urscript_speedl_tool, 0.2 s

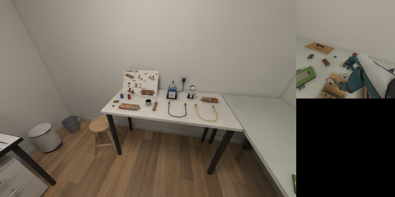R 699 478 -67, 23 86 45, 97 -14 -21, 48, tips 15 15 125, 24 78 126, 6 78 125, -10 40 66, -21 39 60. Base. Head 44 30. Camera 657, -2 52 85, 100 3 0

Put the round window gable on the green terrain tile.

speedl(in_tool([-0.090, 0.160, 0.076, 0.20, 0.02, 0.11]), a=5)
rq_move(173)
set_thumb([0.003, 0.042, -0.007])
set_index([-0.002, -0.025, -0.005])
set_middle([0.000, -0.023, -0.005])
set_ring([0.000, -0.001, -0.006])
set_little([-0.002, -0.001, -0.008])
set_base([0.000, 0.000, 0.00])
set_head([0.00, 0.00])
